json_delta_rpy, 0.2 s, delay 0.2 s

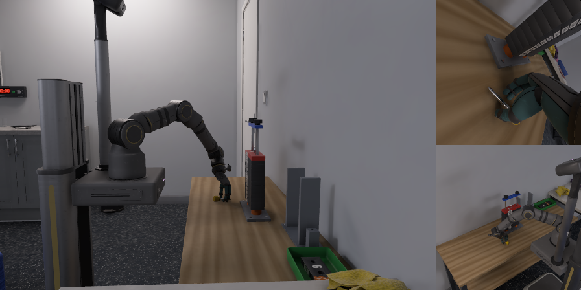R 426 247 13, -13 -6 -99, 38 -92 0, 30, tips 12 19 105, 20 62 105, 5 60 106. Base. Camera 332 -1203 438, 5 99 -13, 100 -5 0

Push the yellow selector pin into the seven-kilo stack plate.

{"arm": {"position": {"x": -3.6, "y": -0.8, "z": 16.7}, "rotation": {"roll": 1.3, "pitch": -2.6, "yaw": 0.0}, "grip": 0.55}}
